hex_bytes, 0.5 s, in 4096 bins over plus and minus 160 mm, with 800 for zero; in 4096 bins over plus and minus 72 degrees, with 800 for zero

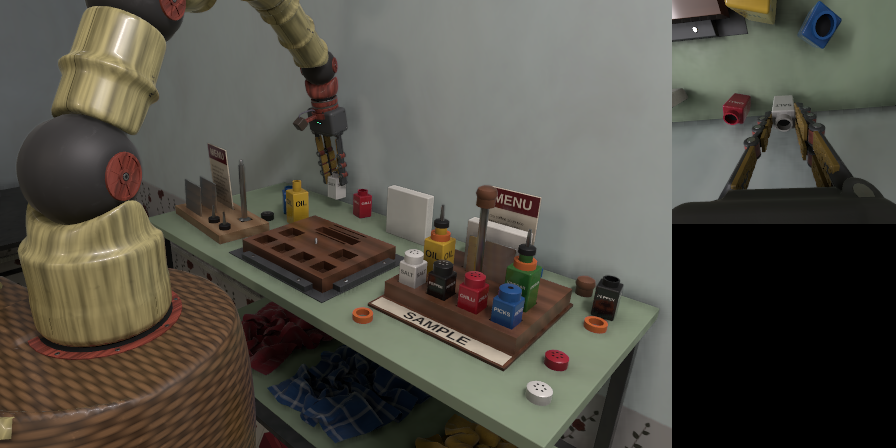R 3 374 1274, 15 98 13, -67 0 74, 34. Base. Camera 460, 0 37 93, 100 -1 0

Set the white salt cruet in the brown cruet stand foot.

AD45304B57FE7F67EDC66800800800
